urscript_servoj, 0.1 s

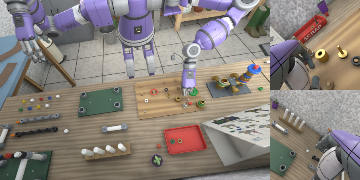R joints 3 70 77 124 91 -110 15, 295 -437 317, 0 0 -100, 100 0 0, 96, tips 15 -12 123, 21 106 124, 4 106 125, -13 107 122. L joints 114 62 -121 129 23 -54 85, 449 182 20, 7 -1 -100, -98 18 -7, 10, tips 17 -30 106, 18 -65 107, 7 -44 74, -10 -41 66. Torso joints 442. Base. Camera 791 -78 663, -53 -1 -85, 14 99 -9
servoj([0.0591, 1.2144, 1.3523, 2.1658, 1.5900, -1.9266, 0.2658]) # right
rq_move(0) # right
set_thumb([0.015, -0.012, 0.123]) # right
set_index([0.021, 0.106, 0.124]) # right
set_middle([0.004, 0.106, 0.125]) # right
set_ring([-0.013, 0.107, 0.122]) # right
servoj([1.9893, 1.0845, -2.1099, 2.2581, 0.3989, -0.9384, 1.4851]) # left
rq_move(230) # left
set_thumb([0.017, -0.030, 0.106]) # left
set_index([0.018, -0.065, 0.107]) # left
set_middle([0.007, -0.044, 0.074]) # left
set_ring([-0.010, -0.041, 0.066]) # left
set_torso([0.442])
set_base([0.000, 0.000, 0.0000])

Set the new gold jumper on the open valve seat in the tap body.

servoj([0.0580, 1.2129, 1.3510, 2.1664, 1.5889, -1.9257, 0.2652]) # right
servoj([2.0013, 1.0814, -2.1123, 2.2645, 0.4097, -0.9450, 1.4849]) # left
set_thumb([0.017, -0.029, 0.106]) # left
